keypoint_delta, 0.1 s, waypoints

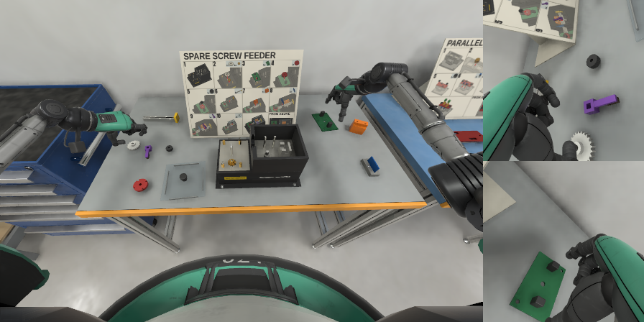R 364 429 571, 2 100 1, -18 -1 98, 68, tips 15 -9 124, 15 103 125, 6 43 74, -10 40 66, -22 39 59. L -389 458 437, -9 97 25, -84 6 -54, 31, tips 16 -15 107, 16 -79 108, 6 -44 74, -10 -40 66, -22 -39 59. Base. Head 0 52. Camera 1415, 0 80 60, 100 0 0

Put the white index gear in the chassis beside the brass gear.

R500511503501500495500500504t500500500i500500500m500500500r500500500l500500500 L475509527509505462513508473t500500500i500500500m500501499r500500500l500500500 B500500500
